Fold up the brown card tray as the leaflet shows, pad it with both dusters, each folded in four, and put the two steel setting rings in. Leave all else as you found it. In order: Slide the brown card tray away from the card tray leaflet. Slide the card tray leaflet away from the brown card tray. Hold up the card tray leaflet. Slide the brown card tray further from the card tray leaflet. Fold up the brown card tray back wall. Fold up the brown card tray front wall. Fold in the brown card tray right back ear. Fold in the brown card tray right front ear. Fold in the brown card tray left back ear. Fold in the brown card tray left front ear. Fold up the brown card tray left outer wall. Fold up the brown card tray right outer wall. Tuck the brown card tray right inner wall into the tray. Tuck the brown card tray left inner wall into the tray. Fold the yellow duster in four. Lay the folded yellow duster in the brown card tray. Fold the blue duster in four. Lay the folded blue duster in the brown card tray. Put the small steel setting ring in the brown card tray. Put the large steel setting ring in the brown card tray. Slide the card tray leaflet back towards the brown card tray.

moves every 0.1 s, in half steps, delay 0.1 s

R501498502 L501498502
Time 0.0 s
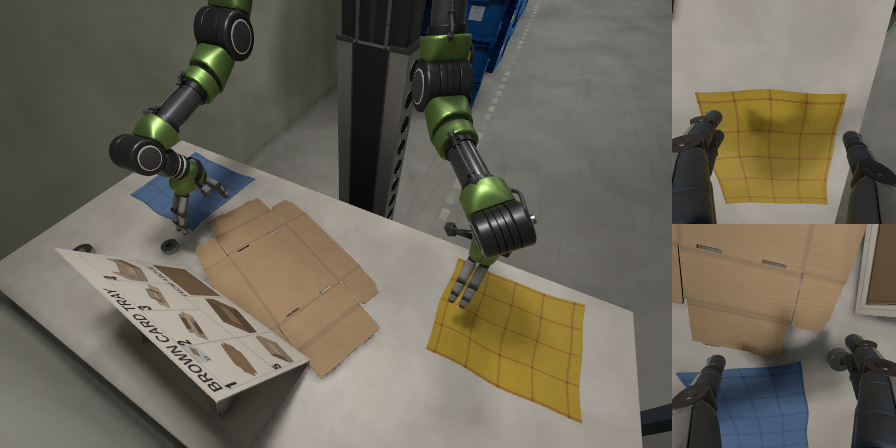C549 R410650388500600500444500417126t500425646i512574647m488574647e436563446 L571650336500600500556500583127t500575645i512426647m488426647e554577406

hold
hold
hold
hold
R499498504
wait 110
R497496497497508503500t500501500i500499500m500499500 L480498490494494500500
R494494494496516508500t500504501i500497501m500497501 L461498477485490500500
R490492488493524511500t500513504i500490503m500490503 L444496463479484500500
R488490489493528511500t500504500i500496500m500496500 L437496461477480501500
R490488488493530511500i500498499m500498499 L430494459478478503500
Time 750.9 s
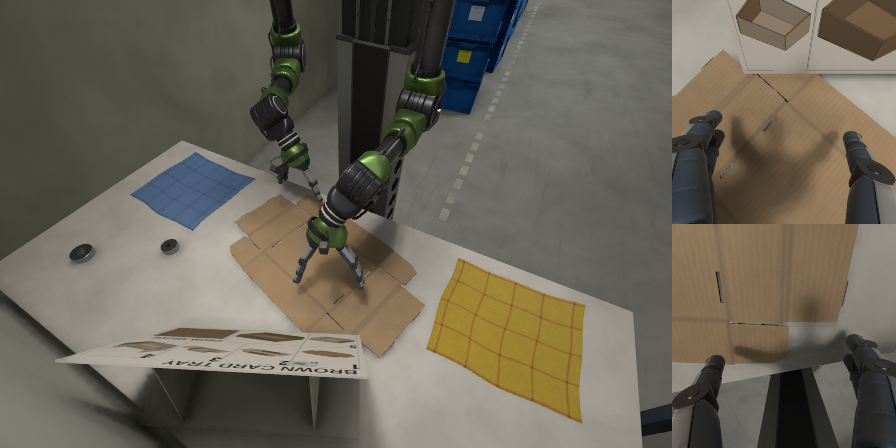C549 R470661421502600500421502561126t500424646i512574647m488574647e462603518 L493658338501588452401508513127t500576646i512426646m488426647e554606437

hold
hold
hold
hold
hold
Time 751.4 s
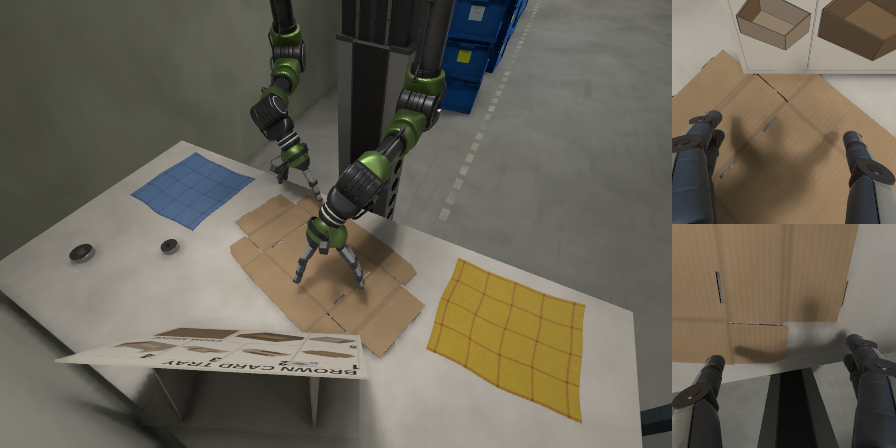C549 R470661421502600500421502561126t500424646i512574647m488574647e462603518 L493658338501588452401508513127t500576646i512426646m488426647e554606437

hold
hold
hold
hold
hold
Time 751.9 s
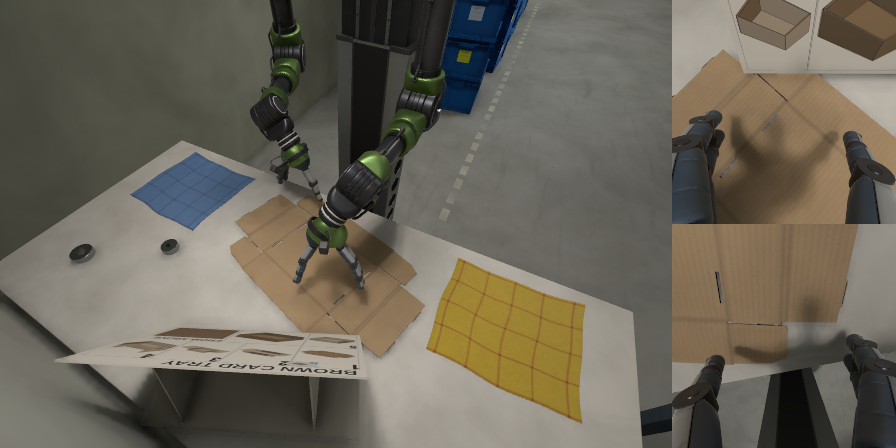C549 R470661421502600500421502561126t500424646i512574647m488574647e462603518 L493658338501588452401508513127t500576646i512426646m488426647e554606437

hold
hold
hold
hold
hold
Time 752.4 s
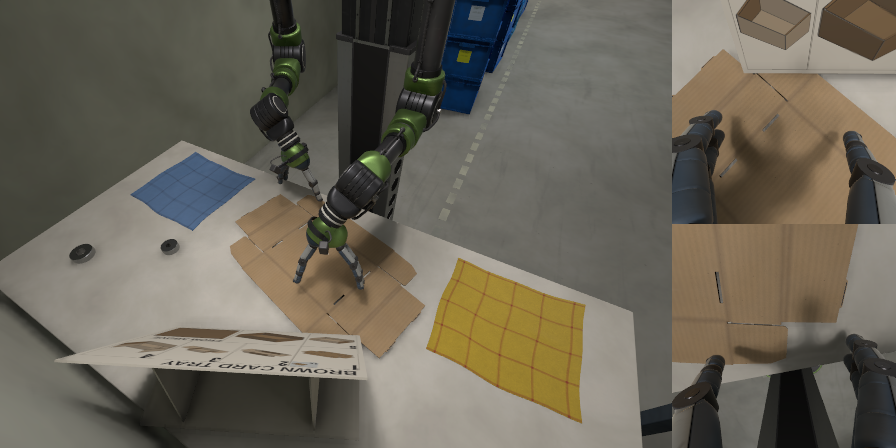C549 R470661421502600500421502561126t500424646i512574647m488574647e462603518 L493658338501588452401508513127t500576646i512426646m488426647e554606437

hold
hold
hold
hold
hold
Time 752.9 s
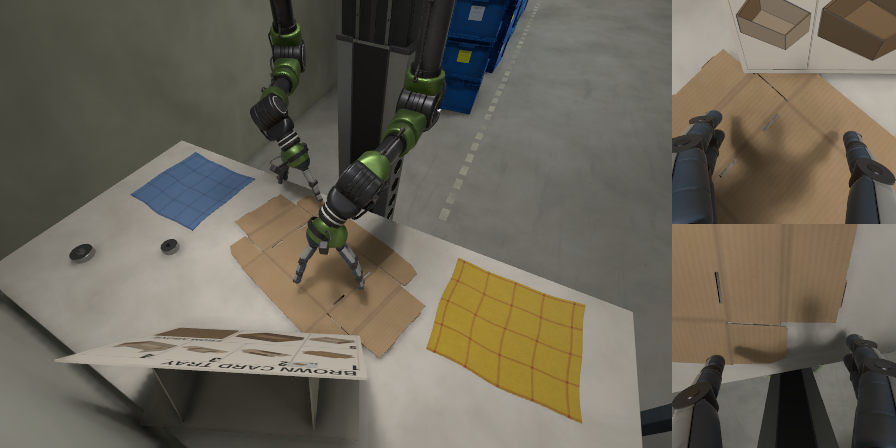C549 R470661421502600500421502561126t500424646i512574647m488574647e462603518 L493658338501588452401508513127t500576646i512426646m488426647e554606437

hold
hold
hold
hold
hold
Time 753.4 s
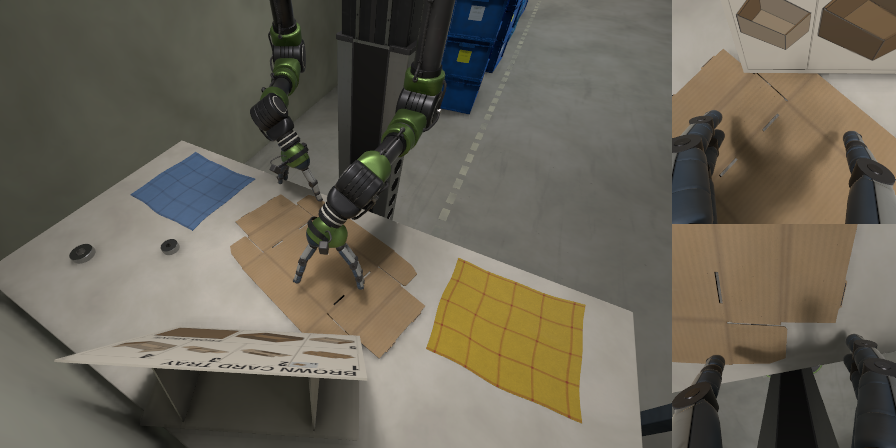C549 R470661421502600500421502561126t500424646i512574647m488574647e462603518 L493658338501588452401508513127t500576646i512426646m488426647e554606437

hold
hold
hold
hold
hold
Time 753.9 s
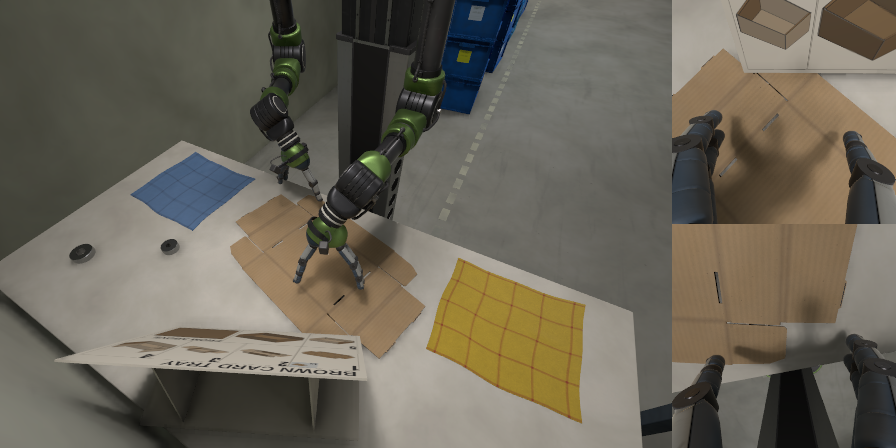C549 R470661421502600500421502561126t500424646i512574647m488574647e462603518 L493658338501588452401508513127t500576646i512426646m488426647e554606437

hold
hold
hold
hold
hold
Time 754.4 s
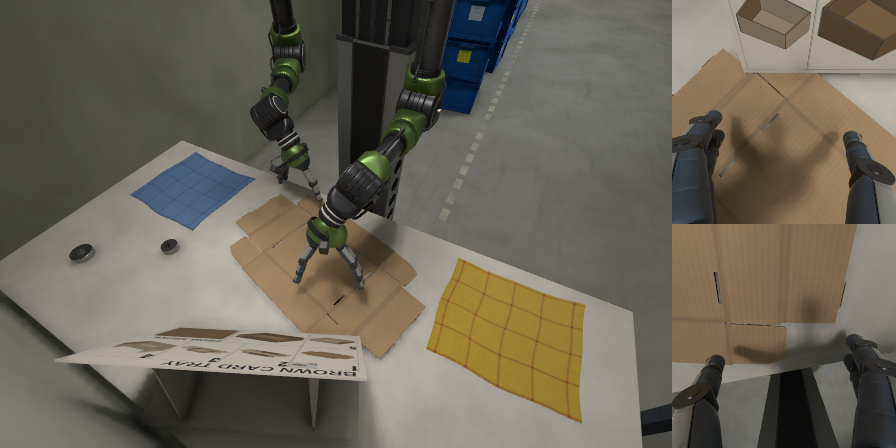C549 R470661421502600500421502561126t500424646i512574647m488574647e462603518 L493658338501588452401508513127t500576646i512426646m488426647e554606437

hold
hold
hold
hold
hold
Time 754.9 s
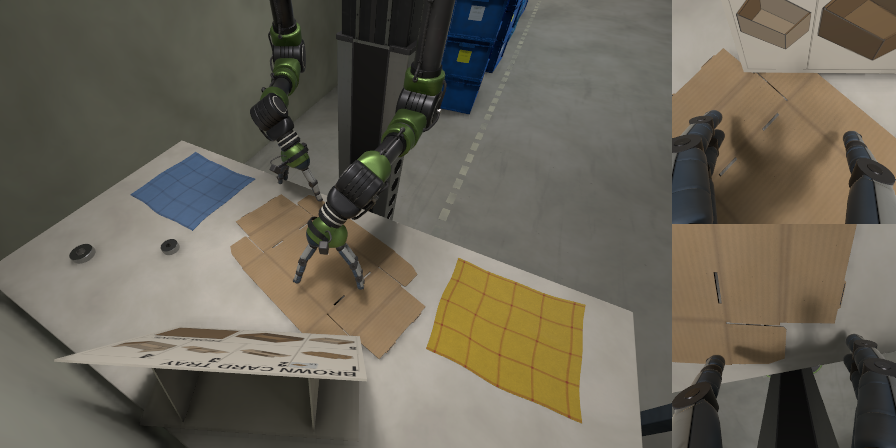C549 R470661421502600500421502561126t500424646i512574647m488574647e462603518 L493658338501588452401508513127t500576646i512426646m488426647e554606437

hold
hold
hold
hold
hold
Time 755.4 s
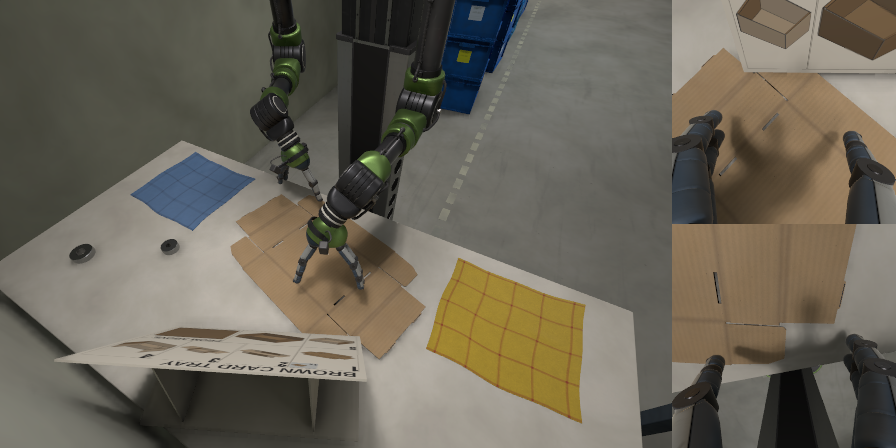C549 R470661421502600500421502561126t500424646i512574647m488574647e462603518 L493658338501588452401508513127t500576646i512426646m488426647e554606437

hold
hold
hold
hold
R517504493503496497500
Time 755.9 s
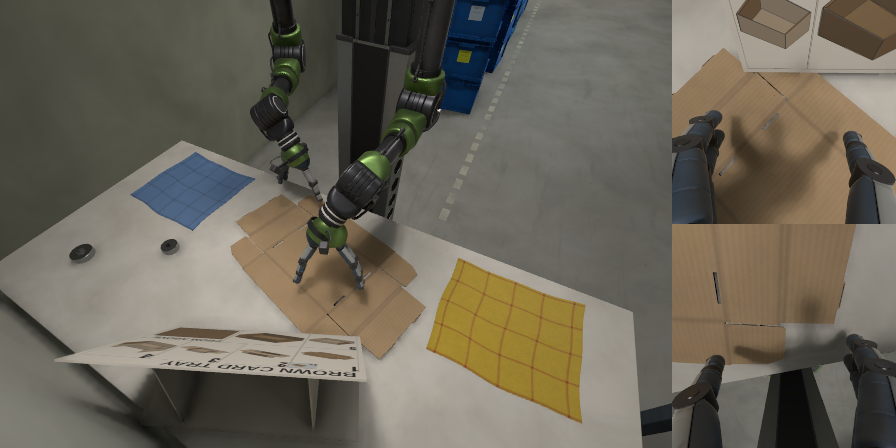C549 R470661421502600500421502561126t500424646i512574647m488574647e462603518 L493658338501588452401508513127t500576646i512426646m488426647e554606437

R533506483505490494500
R543510476506486492500
R543510476506484492500
R540510479505484490500
R536510482505486490500
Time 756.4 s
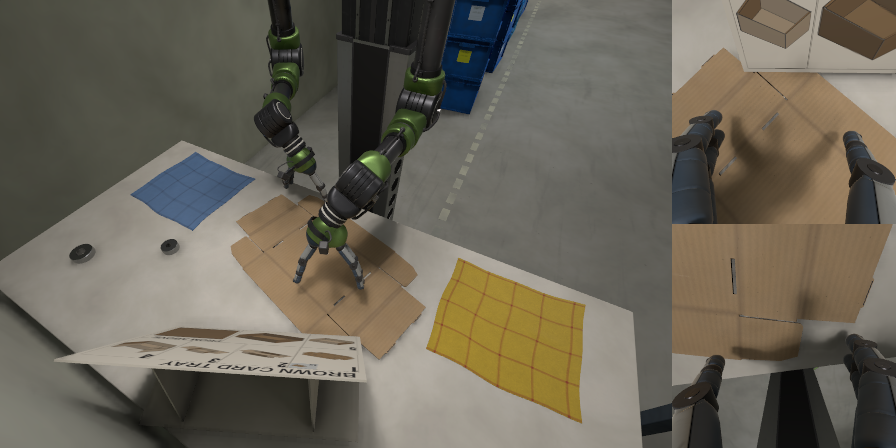C549 R477663417506600504416503555126t500424646i512574647m488574647e460605510 L493658338501588452401508513127t500576646i512426646m488426647e554606437

R533510483505486490500
R527510487506486492500
R520510490505484490500
R513512494506486492500
R505512496504490492500
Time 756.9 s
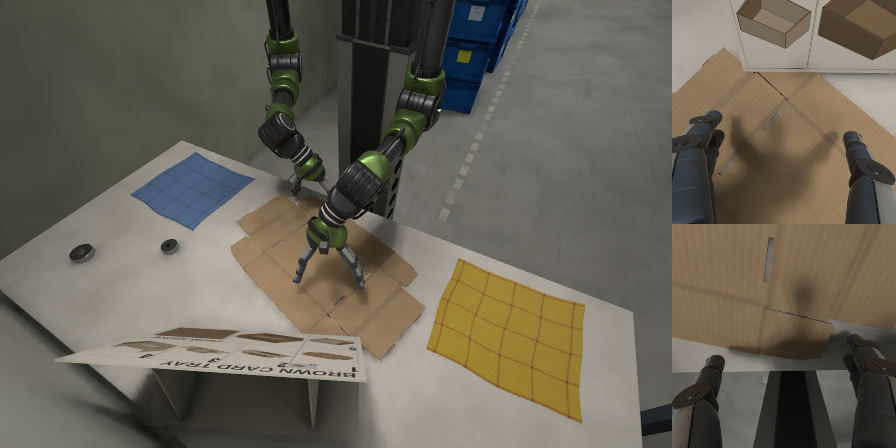C549 R484665414512599509411507545126t500424646i512574647m488574647e460606503 L493658338501588452401508513127t500576646i512426646m488426647e554606437

R503514501
R501514502
R501516502
R501516502
R501514502
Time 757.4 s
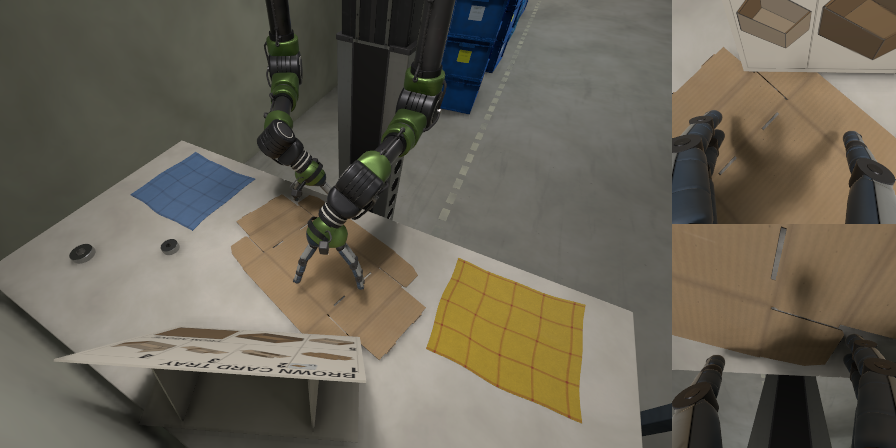C549 R484668414514598511410508542126t500424646i512574647m488574647e460606501 L493657338501588452401508513127t500576646i512426646m488426647e554606437

R501510502
R501508502
hold
R499506503
Ri500498500
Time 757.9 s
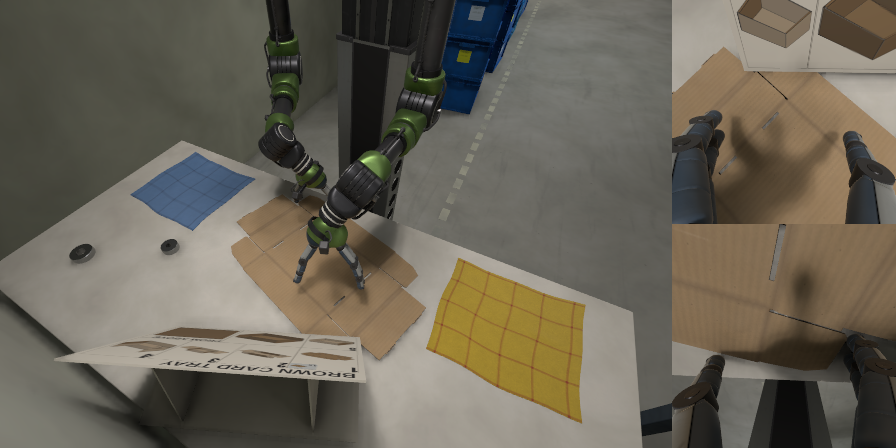C549 R484670414513598511410507542126t500424646i512575646m488574647e460606501 L493657338501588452401508513127t500576646i512426646m488426647e554606437

R498504501
R497504499
R497504499i500498501
R497504499
R497504499i500497502
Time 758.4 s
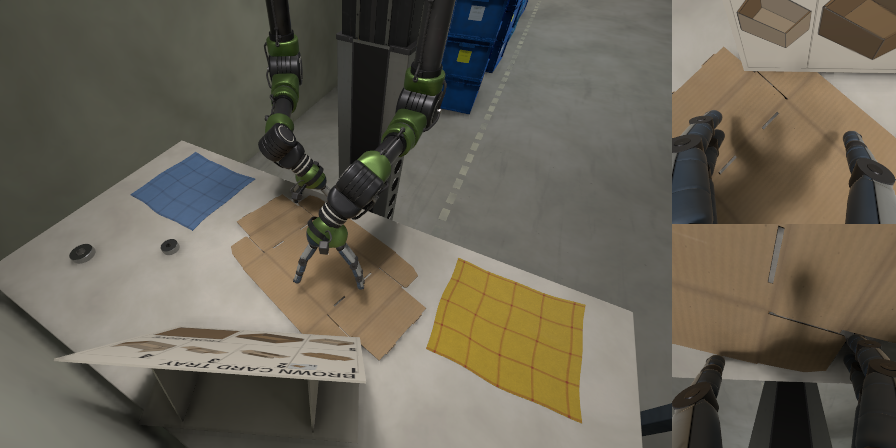C549 R484670413513598512410507543126t500424646i512576645m488574647e460606500 L493658338501588452401508513127t500576646i512426646m488426647e554606437

R497504497i500496502
R496504495
R496504493i500495502
R493504492
R493504490
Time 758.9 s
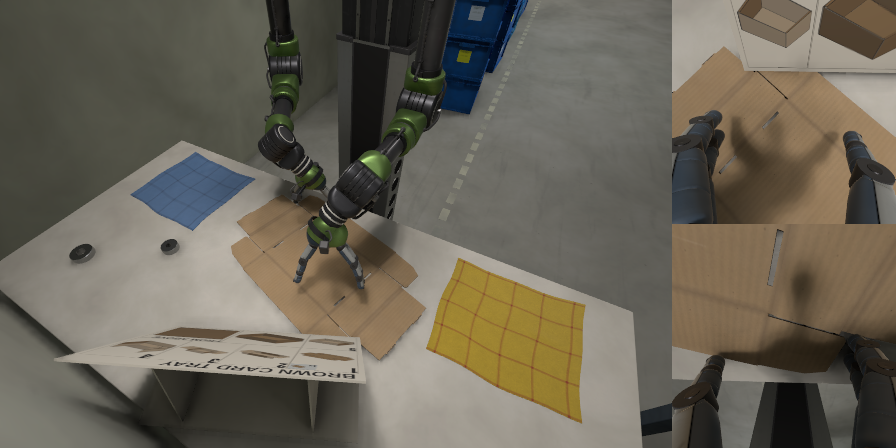C549 R484670413513598512410506544126t500424646i512576646m488574647e460606499 L493657339501588452401508513127t500576646i512426646m488426647e554606437

R492504488i500495503
R493504485i500495502
R493504485
R493504485i500494502
R493504485495492497500
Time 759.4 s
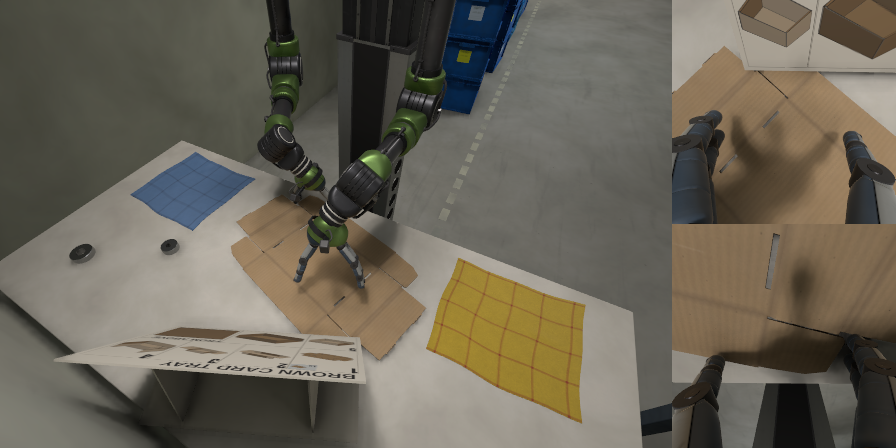C549 R483670412513598513411506546126t500424646i512575646m488574647e460606498 L493657339501588452401508513127t500576646i512426646m488426647e554606437

hold
hold
hold
hold
Ri500493503
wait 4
Ri500492502
hold
hold
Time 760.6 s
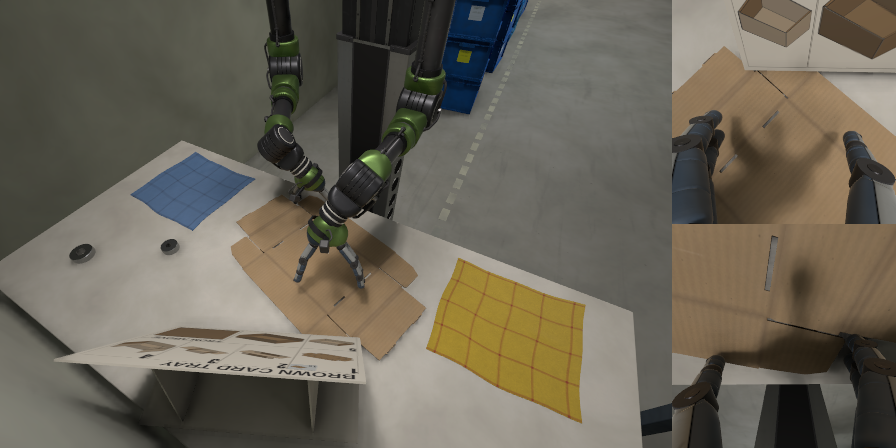C549 R483670412513598513412505546126t500424646i512575646m488574647e460606498 L493657339501588452401508513127t500576646i512426646m488426647e554606437

Ri500492503
hold
hold
hold
hold
Ri500491503
hold
Ri500491504
hold
hold
hold
hold
Ri500490503
hold
hold
hold
hold
hold
hold
Ri500490503
hold
hold
hold
hold
hold
Ri500489504
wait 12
Ri500488504
hold
hold
hold
hold
hold
hold
hold
hold
hold
hold
Ri500488505
hold
hold
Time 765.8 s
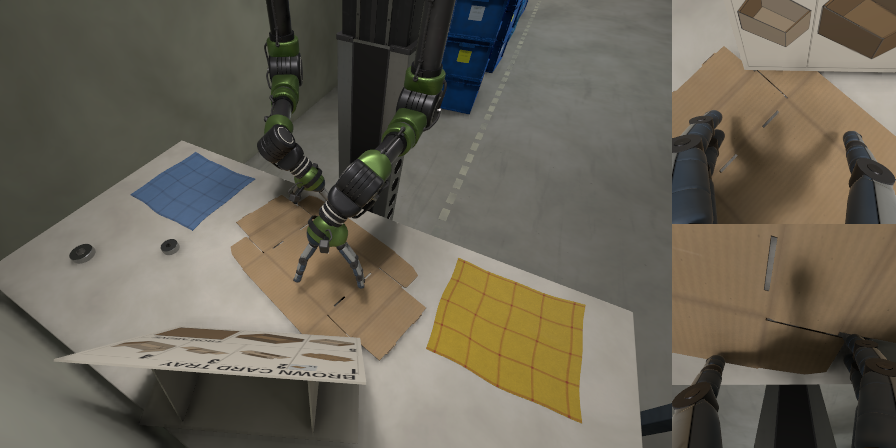C549 R483670412512598513412505546126t500424646i512574647m488574647e460606498 L493657339501588452401508513127t500576646i512426646m488426647e554606437

hold
Ri500488504
Ri500488503
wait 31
Ri500488504
hold
hold
hold
hold
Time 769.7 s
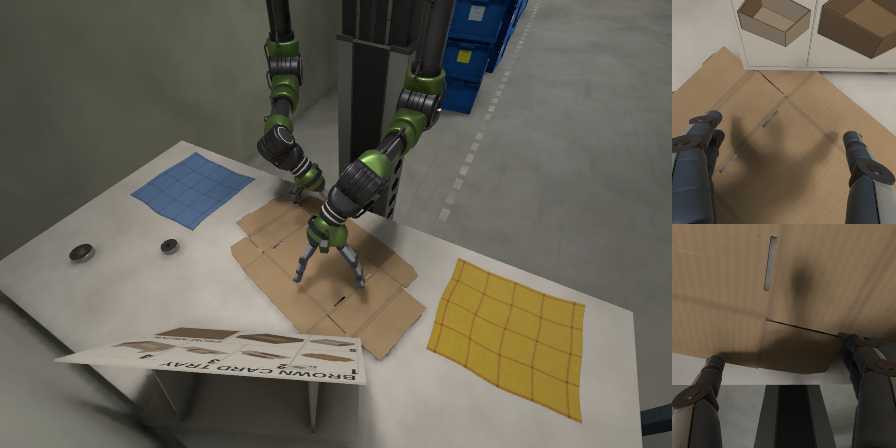C549 R483670412512598513411505546126t500424646i512574647m488574647e460606498 L493657339501588452401508513127t500576646i512426646m488426647e554606437

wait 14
Ri500488505
hold
hold
hold
Ri500488504
Ri500488503
hold
hold
hold
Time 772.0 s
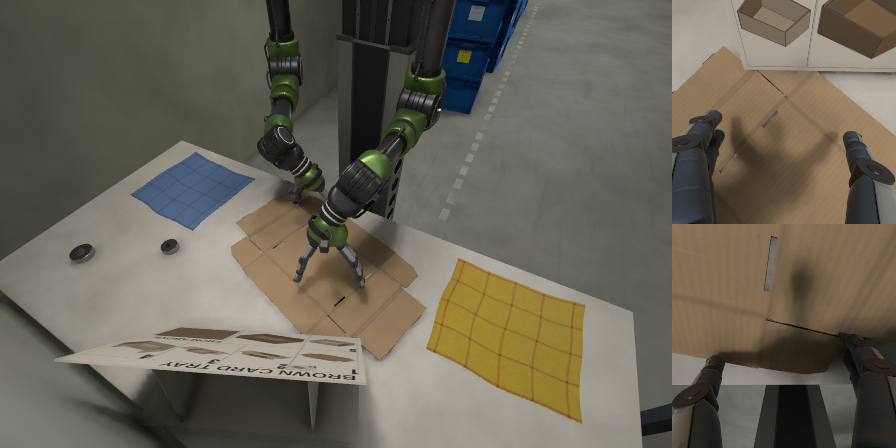C549 R483670412512598513411505546126t500424646i512574647m488574647e460606498 L493657339501588452401508513127t500576646i512426646m488426647e554606437

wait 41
Ri500489504
hold
R496504489
hold
Ri500489503
hold
hold
hold
hold
R496504487i500489504
hold
hold
hold
hold
hold
hold
hold
hold
hold
hold
hold
hold
hold
hold
hold
hold
hold
hold
hold
R494504487
hold
hold
R496504487i500489504
hold
hold
hold
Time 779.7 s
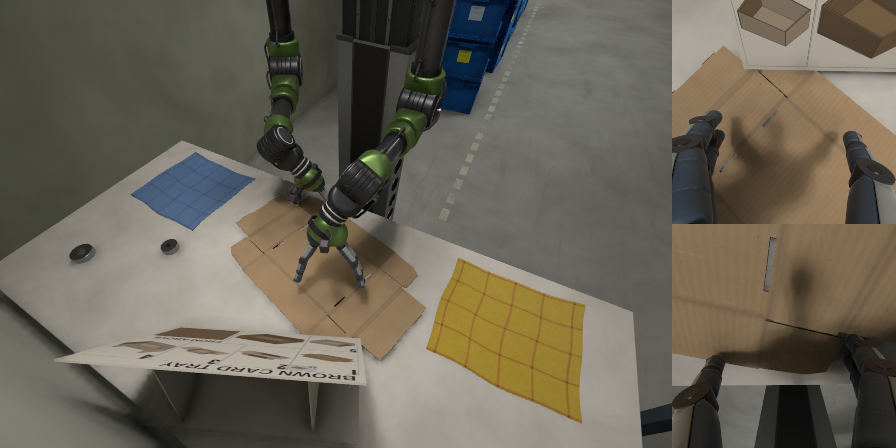C549 R483670412512598513412505547126t500424646i512574647m488574647e460606498 L493657339501588452401508513127t500576646i512426646m488426647e554606437

hold
hold
hold
hold
Ri500489504
hold
hold
Ri500490503
hold
hold
hold
hold
R495504485
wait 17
R493504485
hold
hold
hold
hold
hold
hold
hold
hold
hold
hold
hold
hold
hold
Ri500491503
hold
hold
hold
hold
hold
hold
hold
hold
R495506485
hold
hold
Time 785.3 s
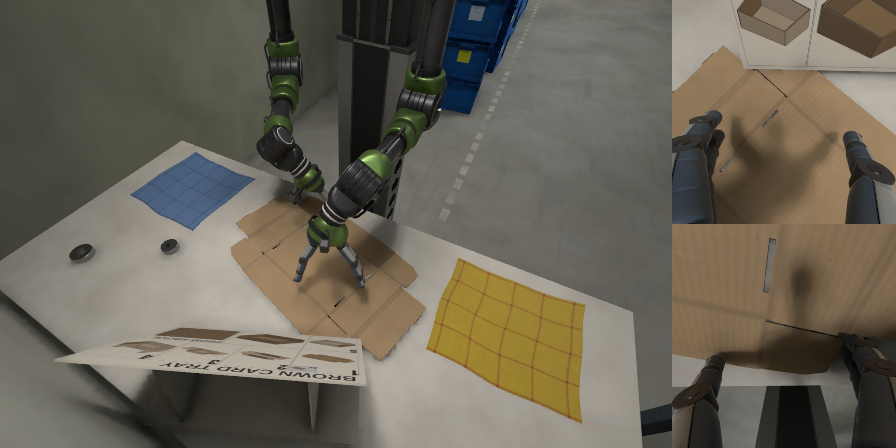C549 R483670411512598513412505547126t500424646i512574647m488574647e460606497 L493657339501588452401508513127t500576646i512426646m488426647e554606437

R493504485i500491503
hold
hold
hold
hold
hold
hold
hold
hold
hold
hold
hold
hold
R493504483
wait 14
Ri500492503
R495506483
hold
hold
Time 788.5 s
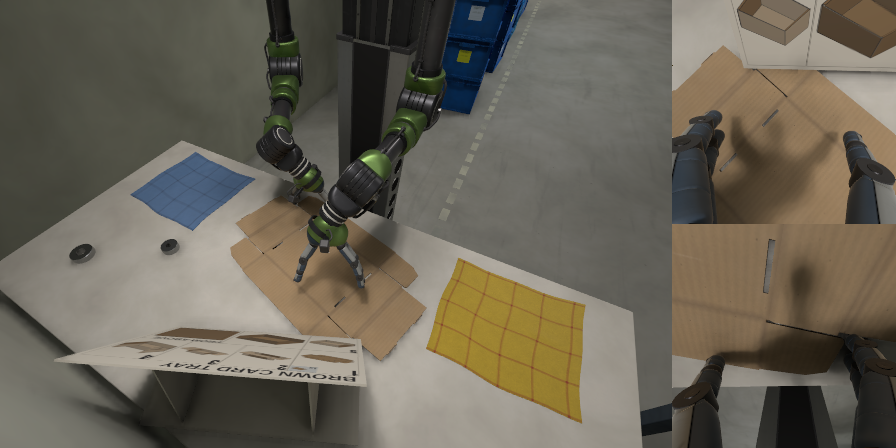C549 R483670411513598513412505547126t500424646i512574646m488574647e460606497 L493657339501588452401508513127t500576646i512426646m488426647e554606437

hold
hold
hold
hold
Ri500490504
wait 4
Ri500490503
hold
hold
R493504483
hold
Ri500489503
hold
hold
hold
Ri500489504
hold
hold
hold
R493504483
Ri500489504
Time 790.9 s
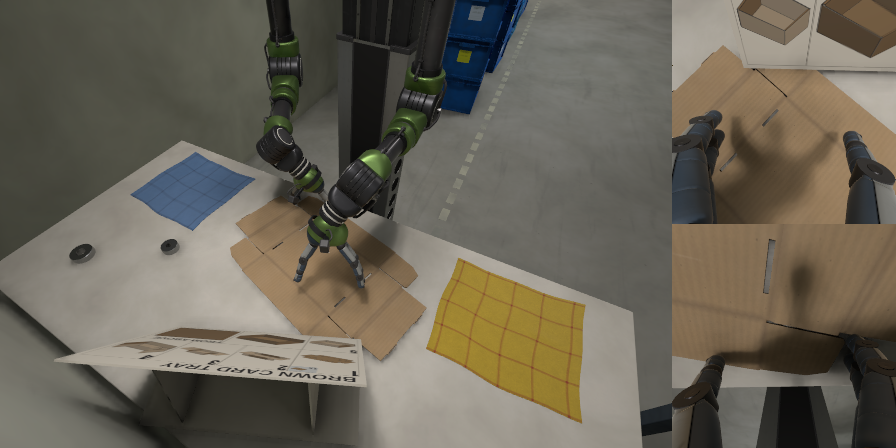C549 R482670411512598513412505548126t500424646i512574647m488574647e460606497 L493657339501588452401508513127t500576646i512426646m488426647e554606437

hold
hold
Ri500489504
hold
hold
Ri500489504
hold
hold
hold
hold
hold
R492506482
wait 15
Ri500490503
hold
hold
hold
hold
hold
hold
hold
hold
R492506482
hold
Ri500489504
hold
hold
hold
hold
hold
hold
hold
hold
hold
hold
R492506482
hold
hold
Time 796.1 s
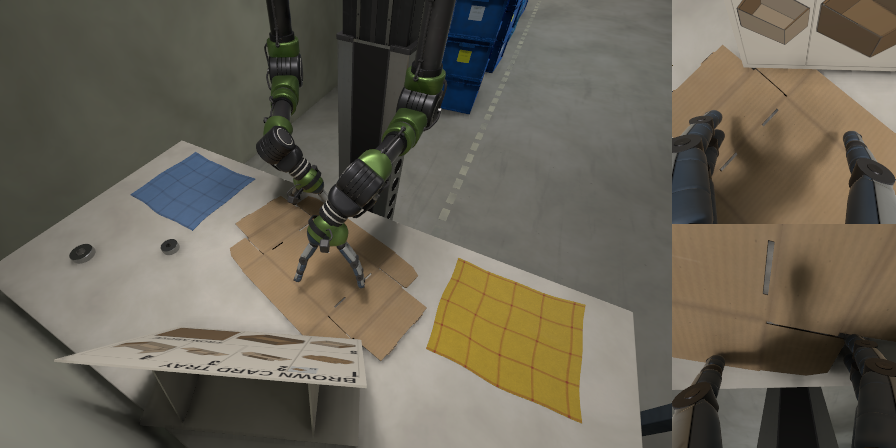C549 R482671411512598514412504548126t500424646i512574647m488574647e460606496 L493657339501588452401508513127t500576646i512426646m488426647e554606437

hold
hold
hold
hold
hold
hold
hold
hold
Ri500488504
hold
R492506482
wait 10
R491506480
hold
Ri500487504
hold
hold
hold
hold
hold
hold
hold
hold
hold
Ri500487505
hold
hold
hold
hold
hold
Ri500487504
hold
hold
R491506480i500486504
hold
hold
hold
hold
hold
hold
hold
Ri500486504
hold
hold
hold
hold
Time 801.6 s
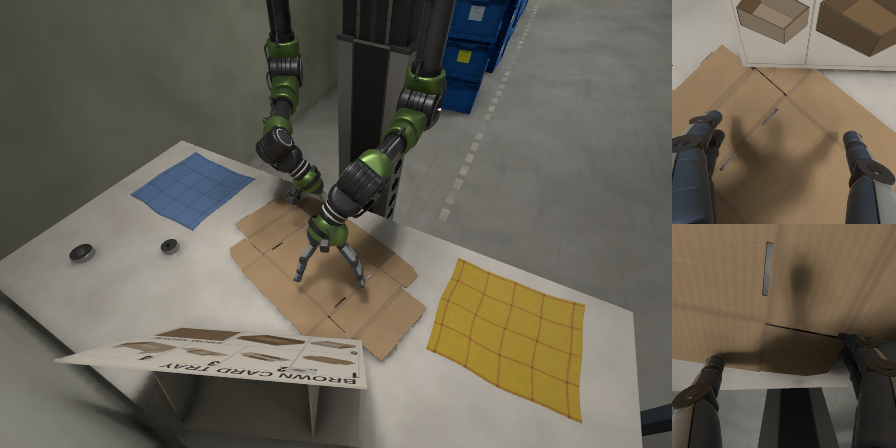C549 R482671410512598514413504548126t500424646i512574646m488574647e460606496 L493657339501588452401508513127t500576646i512426646m488426647e554606437

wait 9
R491506480
hold
hold
hold
R493506479i500486505
hold
hold
R491506480
hold
hold
hold
hold
hold
hold
R491506480
hold
Ri500485504
hold
hold
hold
Ri500485505
hold
hold
hold
hold
hold
R491506478
hold
hold
hold
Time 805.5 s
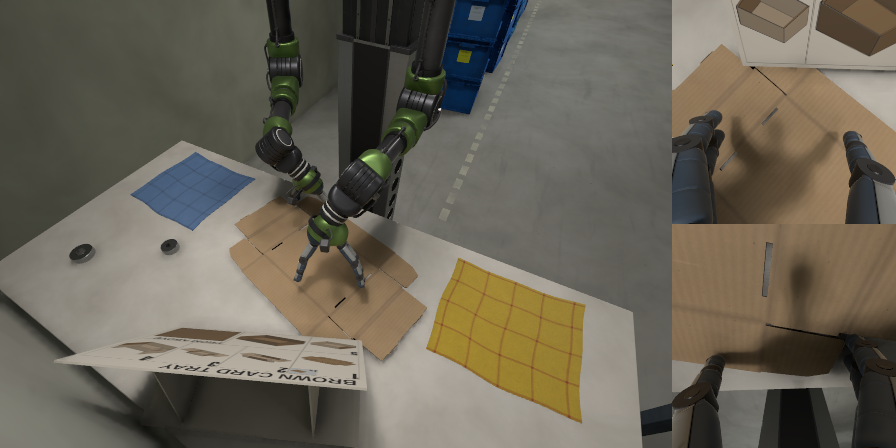C549 R482671410512598514413504549126t500424646i512574646m488574647e460606496 L493657339501588452401508513127t500576646i512426646m488426647e554606437

hold
hold
hold
hold
hold
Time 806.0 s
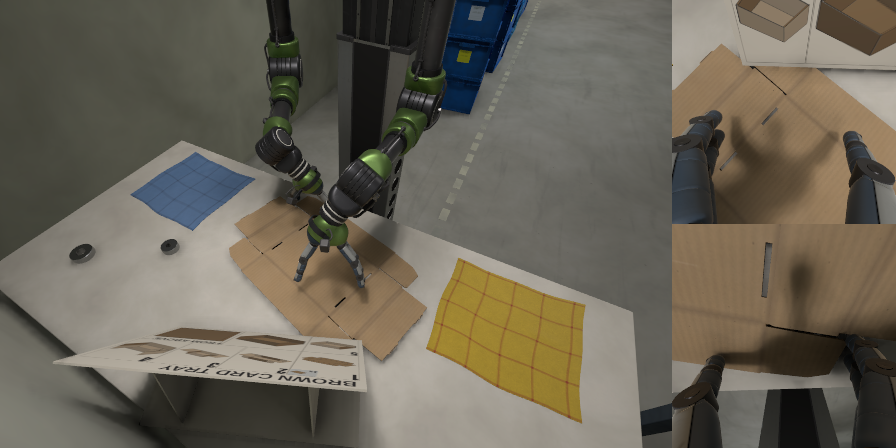C549 R482671410512598514413504549126t500424646i512574646m488574647e460606496 L493657339501588452401508513127t500576646i512426646m488426647e554606437

hold
hold
Rt500501500i500484505
hold
hold
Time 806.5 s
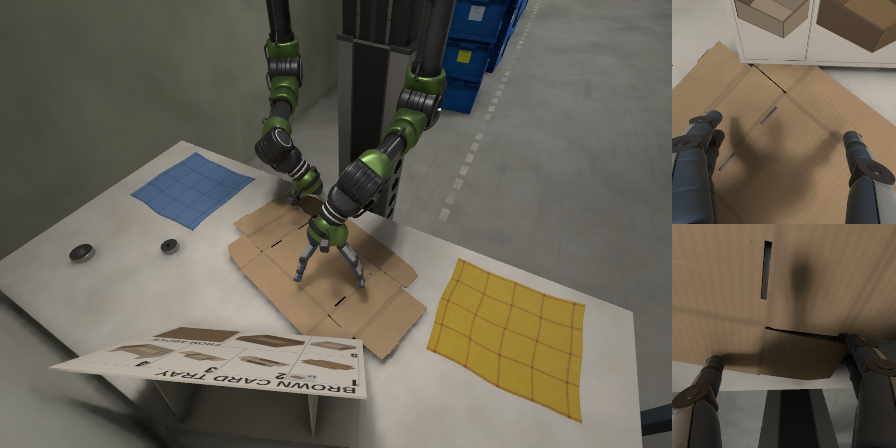C549 R482671410512598514413504548126t500425645i512574646m488574647e460606495 L493657339501588452401508513127t500576646i512426646m488426647e554606437

hold
hold
hold
hold
hold
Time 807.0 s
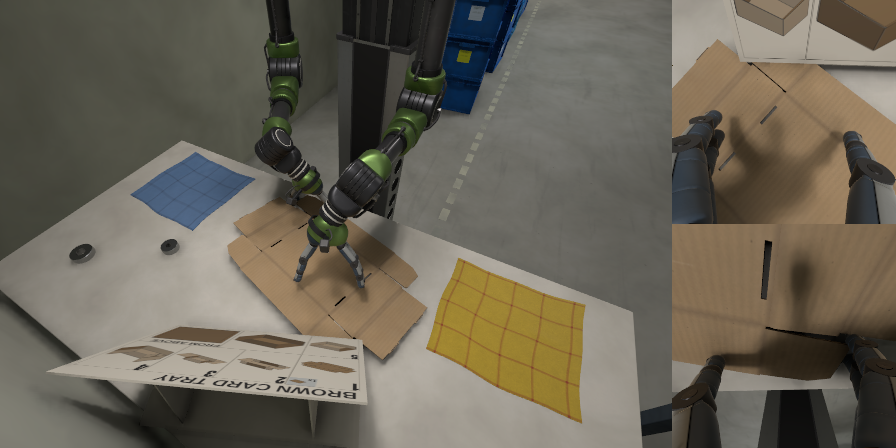C549 R482671409512598513412504548126t500425645i512574646m488574647e460606495 L493657339501588452401508513127t500576646i512426646m488426647e554606437

hold
hold
hold
hold
hold
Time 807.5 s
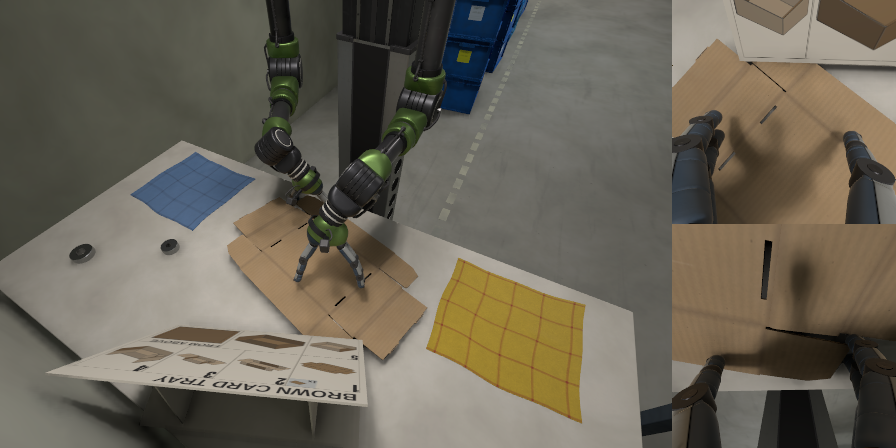C549 R482670409512598513412504548126t500425645i512574646m488574647e460606495 L493657339501588452401508513127t500576646i512426646m488426647e554606437

hold
R495508483
hold
Ri500484506
hold
hold
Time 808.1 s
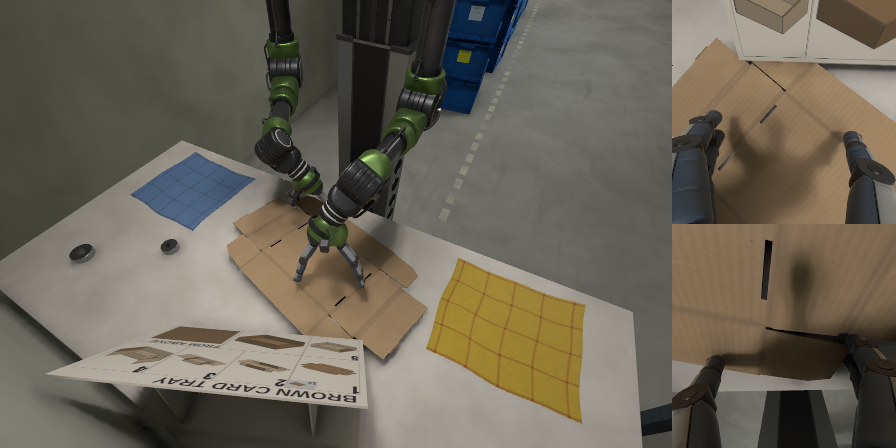C549 R482670409512598513412504548126t500425645i512574647m488574647e460606495 L493657339501588452401508513127t500576646i512426646m488426647e554606437

R493508483t500501501
Ri500483505
hold
Ri500484504
Rt500501500i500484504
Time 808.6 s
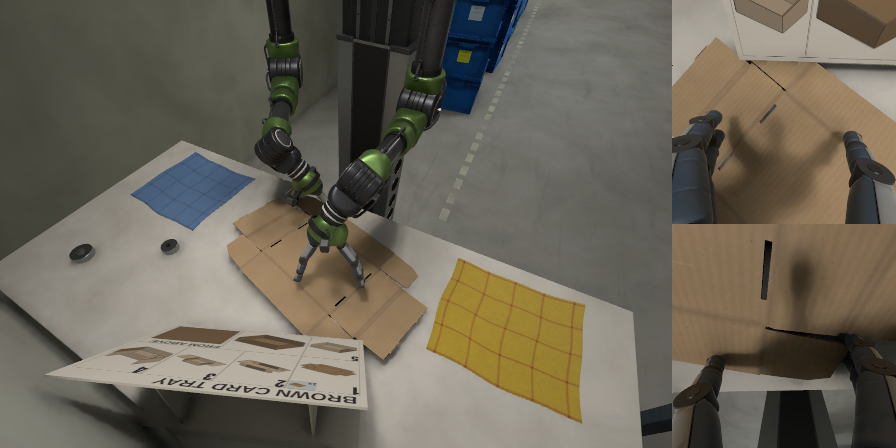C549 R481670409512598513412504548126t500425646i512574647m488574647e460606495 L493657339501588452401508513127t500576646i512426646m488426647e554606437

hold
hold
hold
hold
hold
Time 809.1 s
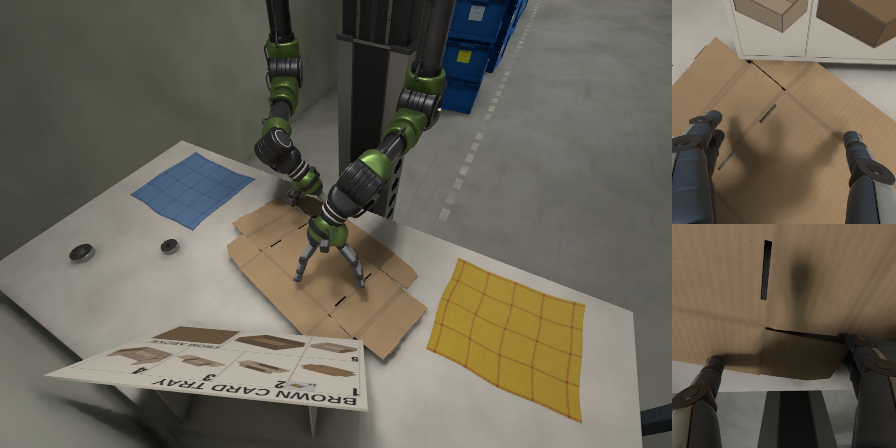C549 R481670409512598513412504548126t500425645i512574647m488574647e460606495 L493657339501588452401508513127t500576646i512426646m488426647e554606437

hold
hold
hold
hold
hold
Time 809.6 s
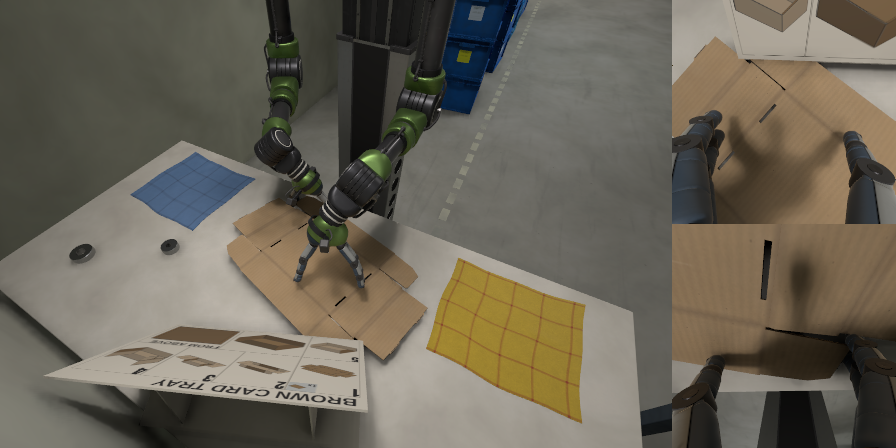C549 R481670409512598513412504547126t500425645i512574647m488574647e460606495 L493657339501588452401508513127t500576646i512426646m488426647e554606437

R495508485
hold
hold
hold
hold
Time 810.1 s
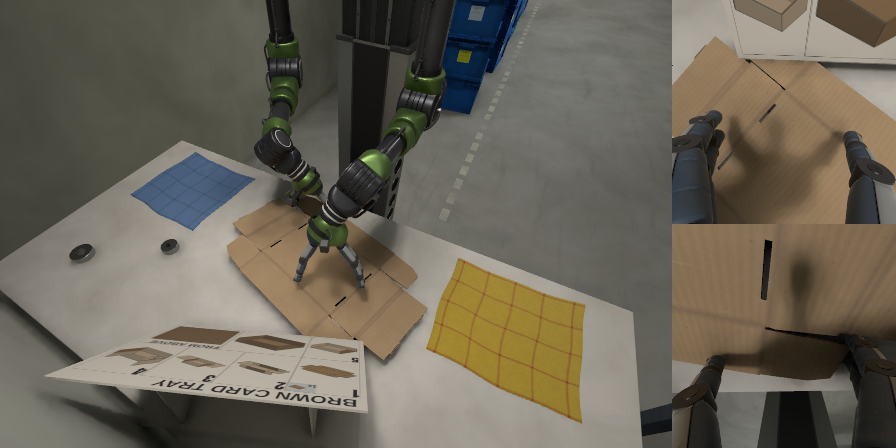C549 R481670409512598513412504547126t500425645i512574647m488574647e460606495 L493657339501588452401508513127t500576646i512426646m488426647e554606437

hold
R493508485
hold
hold
hold
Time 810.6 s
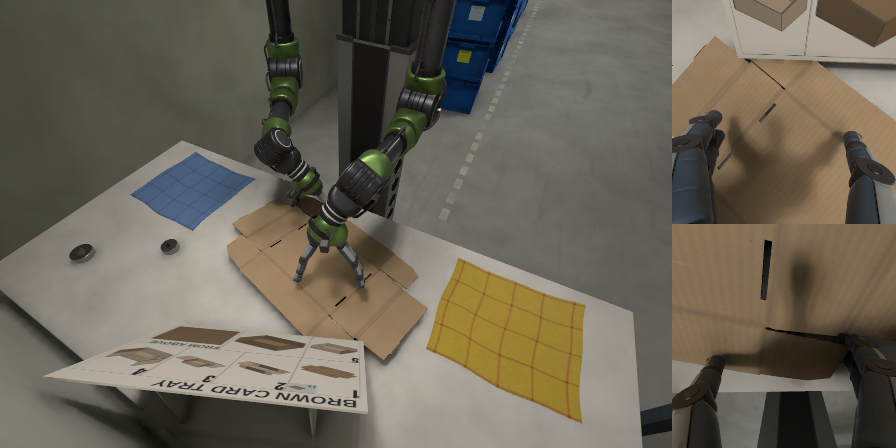C549 R481670409512598513412504547126t500425645i512574647m488574647e460606494 L493657339501588452401508513127t500576646i512426646m488426647e554606437

hold
hold
hold
hold
hold
